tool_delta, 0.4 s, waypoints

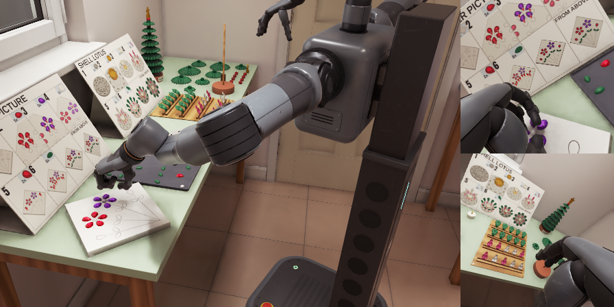R 170 359 1471, 0 100 -1, -83 0 55, 96, tips 17 -13 122, 29 106 123, 6 107 125, -18 107 121. L -293 644 901, -4 100 6, 99 4 -10, 4, tips 17 -32 108, 25 -61 109, 6 -44 75, -13 -40 67. Camera 1455, 1 50 86, 100 -3 0

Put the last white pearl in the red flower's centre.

R500500499500499500500t500500500 L511514500501500508506t500506500i500494500m500500499r500500500
